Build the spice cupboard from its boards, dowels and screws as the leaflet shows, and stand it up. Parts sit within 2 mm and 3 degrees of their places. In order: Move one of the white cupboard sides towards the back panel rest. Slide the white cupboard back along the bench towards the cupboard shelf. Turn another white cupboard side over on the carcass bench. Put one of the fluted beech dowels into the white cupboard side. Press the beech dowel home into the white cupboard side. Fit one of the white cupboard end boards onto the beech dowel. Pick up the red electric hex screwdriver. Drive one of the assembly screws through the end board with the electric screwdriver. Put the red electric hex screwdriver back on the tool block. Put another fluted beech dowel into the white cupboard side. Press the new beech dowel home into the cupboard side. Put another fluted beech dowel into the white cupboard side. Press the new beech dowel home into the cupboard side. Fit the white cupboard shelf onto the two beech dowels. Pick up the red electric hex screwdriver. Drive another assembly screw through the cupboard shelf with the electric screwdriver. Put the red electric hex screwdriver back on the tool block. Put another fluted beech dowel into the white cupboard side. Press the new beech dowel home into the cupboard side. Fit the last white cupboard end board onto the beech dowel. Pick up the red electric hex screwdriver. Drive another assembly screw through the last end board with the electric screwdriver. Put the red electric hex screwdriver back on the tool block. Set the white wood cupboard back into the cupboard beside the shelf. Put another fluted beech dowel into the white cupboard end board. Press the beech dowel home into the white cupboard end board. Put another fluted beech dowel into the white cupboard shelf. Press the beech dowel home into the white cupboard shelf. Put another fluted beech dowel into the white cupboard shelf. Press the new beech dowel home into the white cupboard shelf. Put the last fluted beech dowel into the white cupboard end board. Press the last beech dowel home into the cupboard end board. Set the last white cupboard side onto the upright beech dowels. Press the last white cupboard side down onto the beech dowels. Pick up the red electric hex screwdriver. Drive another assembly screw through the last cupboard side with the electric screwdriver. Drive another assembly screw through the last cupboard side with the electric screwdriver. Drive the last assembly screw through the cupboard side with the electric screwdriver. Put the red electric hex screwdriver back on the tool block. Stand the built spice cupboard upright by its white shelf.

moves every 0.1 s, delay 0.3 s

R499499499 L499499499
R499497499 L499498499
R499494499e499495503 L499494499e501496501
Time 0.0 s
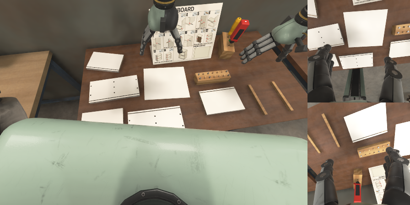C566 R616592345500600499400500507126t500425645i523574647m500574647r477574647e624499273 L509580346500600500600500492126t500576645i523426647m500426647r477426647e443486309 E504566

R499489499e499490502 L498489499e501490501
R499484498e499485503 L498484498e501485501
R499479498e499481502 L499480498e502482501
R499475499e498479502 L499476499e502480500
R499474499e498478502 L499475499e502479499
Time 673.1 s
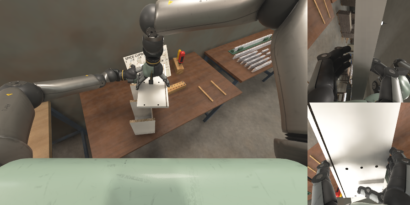C558 R500613352499600502400499500126t500417641i523579643m500579644r477579643e565517321 L499613373600499500499400499040t500529645i523472647m500472647r477472646e393575306 E500557

Lt500496500i500505500m500505500r500504500
Lt500496500i500505500m500505500r500504500
Lt500496500i500505500m500505500r500504500
Lt500496500i500505500m500505500r500504500
Lt500496500i500505500m500505500r500504500
Lt500496500i500505500m500505500r500504500
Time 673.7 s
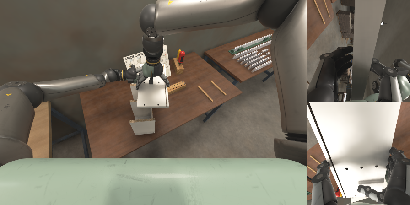C558 R500613352499600502400499500126t500417641i523579643m500579644r477579643e565517321 L499614373600500500500400499030t500525645i523478647m500478647r477477646e393575306 E500557

Lt500496500i500505500m500505500r500504500
Lt500496500i500505500m500505500r500504500
Lt500496500i500505500m500505500r500504500
Rt500550510i500475507r500477507 Lt500496501i500505500m500501500r500504501
Lt500501500i500500499r500504500
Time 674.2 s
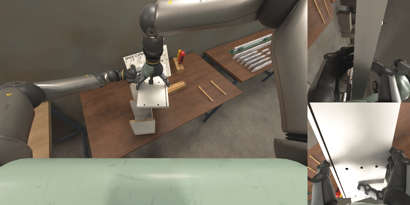C558 R500613352499600502400499500126t500417641i523579643m500579644r477579643e565517321 L499614373600500500500400499017t500520645i523485647m500485647r477482646e393575306 E500557

Lm500499499r500505500
Lt500491497i500506498m500506498r500504498
Lt500475489i500515495m500514495r500511495
Lt500463478i500522491m500521491r500519491
Lt500461473i500524488m500523489r500522489
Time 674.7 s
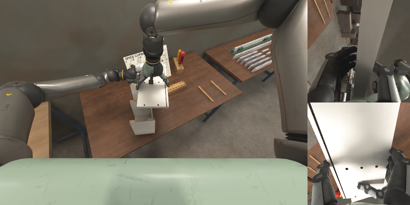C558 R500613352499600502400499500126t500417641i523579643m500579644r477579643e565517321 L499614373600500500500400499015t500519645i523487646m500486647r477487647e393575306 E500557

Lt500462474
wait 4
L500499498
hold
hold
hold
R502499498t500525508i500488504m500485505r500489504
Rt500499500i500500501m500500501r500500501
Ri500501500m500501500r500501500
Rr500500499
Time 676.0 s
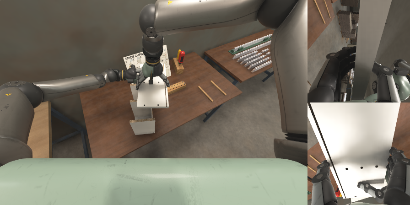C558 R500613352499600502400499500126t500417641i523579643m500579644r477579643e565517321 L499614373600500500500400499009t500515644i523489647m500488646r477488646e393575306 E500557

Rt500499500i500501499m500501499r500501499
Rt500496497i500506496m500505496r500506496 Lt500465477m500525488r500526488
Rt500495496i500510493m500508494r500510494
Rt500493494i500513491m500511492r500512492
Rt500491493i500514491m500512492r500514491
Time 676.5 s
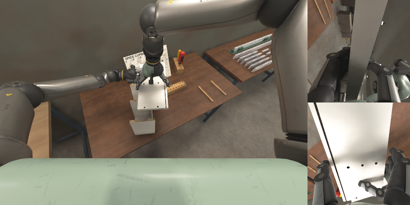C558 R500613352499600502400499500126t500416641i523580643m500580644r477580643e565517321 L498614373600500500500400499009t500514643i523489646m500487647r477485647e393575306 E500557

Rt500491492i500512492m500511493r500512492
Ri500506496m500506496r500507495
Ri500501499m500501499r500502499
Rt500498498i500498501r500498501
Ri500498501
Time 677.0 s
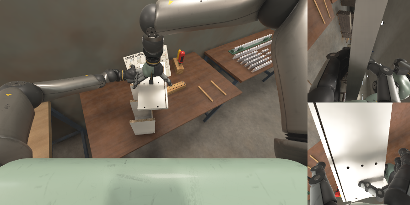C558 R500613352499600502400499500126t500407634i523597633m500594634r477596633e565517321 L498614373600500500500400498009t500514643i523489646m500487647r477485647e393575306 E500557

Ri500498501r500497502
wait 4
R502499498 Lt500466478i500524487m500525487r500526487
hold
R502499498
hold
hold
R501488498i500498501m500498501r500499500
R502475498t500503503i500495503m500495503r500496502
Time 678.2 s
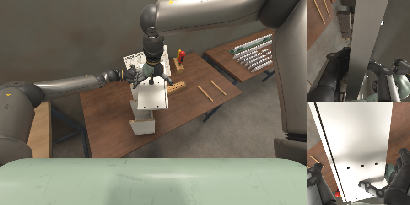C558 R501613352499600502400499500126t500404630i523595633m500595633r477595633e566517321 L498614373600500500500400498009t500514643i523489646m500487647r477485647e393575306 E500557

R504464498500498501500i500495503m500495503r500496502e502474487
R509461498500495503500t500504503i500495504m500495503r500495503e509471484
R521476501500486509500t500505504i500495504m500495504r500495503e536489489
R535499504501477515500i500495504m500496504r500495504e561513494
R544512507503473517500i500494504m500496503r500495503
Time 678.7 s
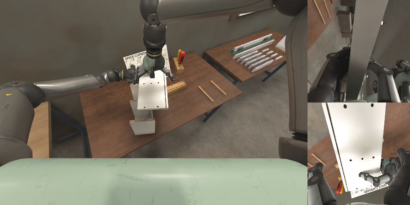C558 R501602352498600502400498498126t500405632i523591636m500591636r477592635e567510317 L498614373600500500500400498009t500514643i523489646m500487647r477485647e393575306 E500557

R545515508504472518500t500504503i500494504m500494504r500496503
R542515507506472518500t500504503i500494503m500493504r500495503 Lt500466479m500526486
R541515506509472519500t500504503i500495503
R540514505511473519500t500504503i500495503m500495503r500496503
R541515506513474519500t500505503m500495503 L499498497498500500500
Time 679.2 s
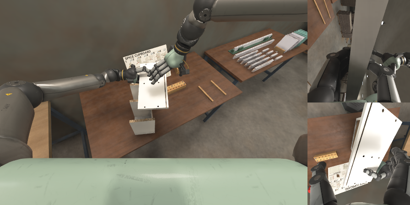C558 R521604356466594498419470450126t500411636i523582642m500583641r477585640e602517308 L498613373600500500500400498009t500514643i523489646m500487647r477485647e392575306 E500557

R541515507515476519500t500505503i500496502r500497502e531523479 L499498497491500500500
R541517507516477519500t500505503i500496503m500495503r500495503 L499498496482500500500
R540516507518477519500i500496502m500495502r500495503 L498498495474500500500
R540516506519479520500t500504502i500496501m500495501 L497499494469500500500
R539515506520481519500t500504503i500494501m500495501r500495503e509530495 L496498493468500499500
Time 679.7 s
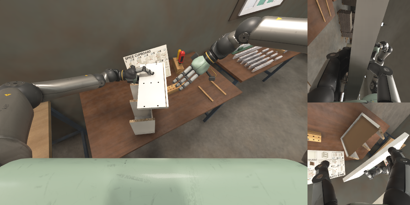C558 R541611360438578496461464415126t500416640i523577645m500577645r477581643e622528298 L498613373600500500500400507009t500514643i523489646m500487647r477485647e392575306 E500557

R537515505520483518500t500504503i500495500m500495500r500495502e505530500 L496498492468500499500
R528512504517488515500t500505503i500495500m500495500r500495501 L496498493468500500500e497503496
R519508502512492510500t500507502i500495500r500495500 L496499492467500500500t500467480i500525487e498503497
R509503500506496505500t500507501i500495500m500496500r500495500 L496499491468500499500
Ri500495500m500496500r500495500 L494500489468499499500
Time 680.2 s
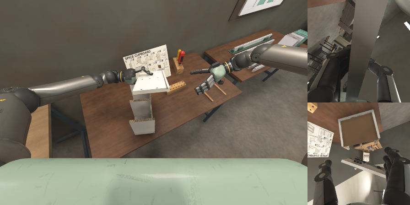C558 R561619364416554493503491400126t500421643i523569647m500569647r477574647e629542293 L496613370600500500499420560009t500514643i523489646m500488647r477485647e388578302 E500557

Rt500505500i500496500m500496500r500495500 L493500486468499498500
Rt500505500i500496500m500496500r500495500 L492500485468499498500
Rt500505500i500496500m500496500r500496500 L492501485468499498500
Rt500504500i500496500m500496500r500496500 L493501485468499497500
Rt500504500i500495500m500496500r500496500 L493502485469499497500
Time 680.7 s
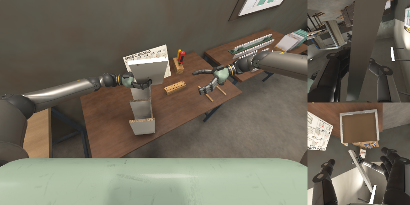C558 R565621364413548492509500400115t500430645i523562647m500562647r477565647e629546293 L494614365600498502498468595009t500514644i523489646m500488647r477486647e385581297 E500557

Rt500504500i500495500m500496500r500496500 L493502485469500497500
Rt500505500i500495500m500496500r500496500 L493503484469500496500
Rt500505500i500495500m500496500r500496500 L493505484470500496500
Rt500504500i500495500m500496500r500496500 L492508484470500497500
Rt500504500i500495500m500496500r500495500 L492510484471500497500t500465480i500526486r500522489
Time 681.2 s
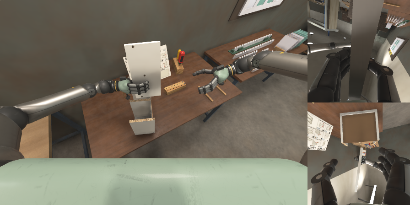C558 R565621365413548492509500400103t500436645i523556647m500557647r477559647e629546293 L490616358600495505496528596009t500515644i523489647m500488646r477488646e380585289 E500557

Rt500504500i500495500m500496500r500495500 L492512483472501496500
Rt500505500i500495500m500496500r500495500 L492513484472501496500e497507489
Rt500505500i500495500m500496500r500495500 L493514484472501496500
Rt500505500i500495500m500496500r500495500 L493514483472501496500t500463478m500523488r500519491
Rt500505500i500495500m500495500r500495500 L492513483473501496500
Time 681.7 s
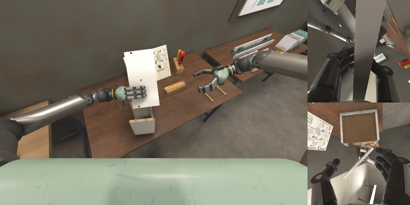C558 R565621365413548492509500400092t500442645i523549647m500551647r477553647e629546293 L486622350599492508501575566009t500516645i523489647m500489646r477490645e376590280 E500557

Rt500505500i500495500m500495500r500495500 L492514484474501497500
Rt500505500i500495500m500495500r500495500 L494519487479502497500
Rt500505500i500495500m500495500r500495500 L496524490485501498500
Rt500505500i500495500m500495500r500495500 L499523494492500499500
Rt500505500i500495500m500495500r500495500 L500518498
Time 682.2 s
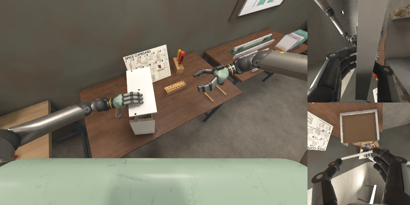C558 R565621365413548492509500400079t500448645i523542647m500545647r477546647e629546293 L482631342599491510507598518009t500517645i523489647m500490646r477490645e375594272 E500557

Rt500504500i500495500m500495500r500495500 L500509499
Rt500504500i500495500m500495500r500495500
Rt500504500i500495500m500495500r500495500
Rt500504500i500495500m500495500r500495500
Rt500505500i500495500m500495500r500495500
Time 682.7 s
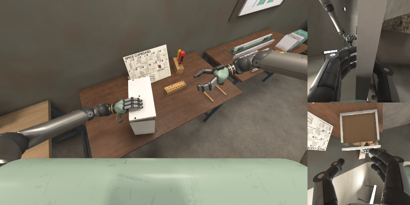C558 R565621365413548492509500400066t500454645i523535647m500538647r477539647e629546293 L481640340599490511509599507009t500517645i523489647m500490646r477490645e378599271 E500557

Rt500505500i500495500m500495500r500495500 Li500526485r500517491
R499499499t500505500i500495500m500495500r500495500 L499498499
R498499500t500505500i500495500m500494500r500495500
Rt500505500i500495500m500494500r500495500 L499498499
Rt500505500i500495500m500494500r500495500
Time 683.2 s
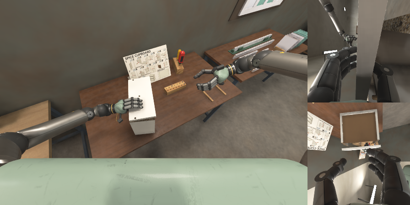C558 R565621365413548492509500400054t500460645i523528647m500531647r477532647e629546293 L481640340599490511509599507009t500517645i523489646m500490646r477490645e378599271 E500557

Rt500505500i500495500m500494500r500495500
Rt500506500i500495500m500494500r500495500
Rt500506500i500495500m500494500r500495500
Rt500506500i500495500m500494500r500495500
Rt500506500i500495500m500494500r500495500
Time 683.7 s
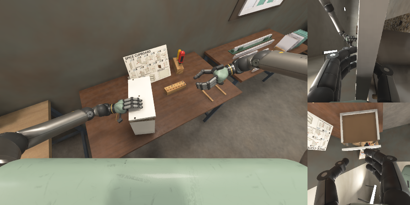C558 R565621365413548492509500400039t500466645i523521647m500523647r477525647e629546294 L481640340599490511509599507009t500517645i523489646m500490646r477490645e377599271 E500557

Rt500506500i500495500m500494500r500495500
Rt500506500i500495500m500494500r500495500
Rt500506500i500495500m500494500r500495500
Rt500506500i500495500m500494500r500495500 Li500526485r500516492
Rt500506500i500495500m500494500r500495500
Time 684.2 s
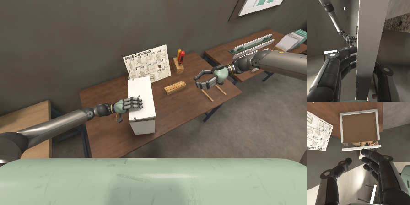C558 R565621365413548492509500400023t500474645i523514647m500514647r477518647e629546294 L481640340599490511509599507009t500517645i523489646m500490646r477490645e377599271 E500557

Rt500506500i500494500m500494500r500495500
Rt500506500r500495500
Rt500506500r500494500
Rt500506500r500494500
Rt500506500 L499501500501501502500
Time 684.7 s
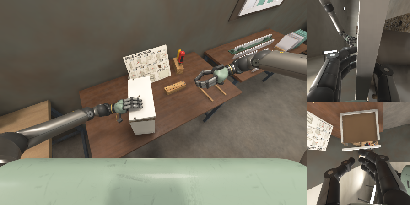C558 R565621365413548492509500400006t500482645i523507647m500506647r477511647e629546294 L481640340599490511509599507009t500517645i523489646m500490646r477490645e377599271 E500557

Rt500506500 L499505501500502504500
Rt500506500 L498507501499502506500
Rt500507497i500496498m500496498r500496498 L498507501499501507500
Rt500518490i500490495m500490495r500490495 L499504500500501505500
Rt500509495i500495498m500494497r500495498 L499501499
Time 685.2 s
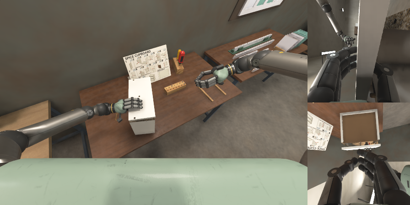C558 R565621365413548492509500400000t500489646i523504647m500505647r477505647e629546294 L481642341599494509505600506009t500517645i523489646m500490646r477490645e378598272 E500557

Rt500503498i500501500m500496498r500500501
Rt500501500i500504502m500496498r500504502 L500498499
Rt500500499
Rt500501499i500502501
hold
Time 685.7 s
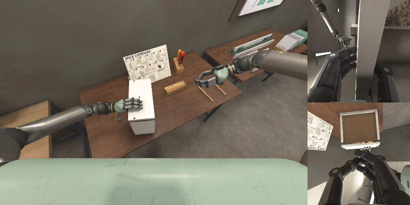C558 R565621365413548492509500400000t500493644i523500644m500507647r477500645e629546294 L480645341600500508499600504009t500517645i523490646m500490646r477490645e377596274 E500557

Rm500497499 L500501499500499500500
L500502498
L499501498
hold
Lt500463477i500527484m500522488r500515493
hold
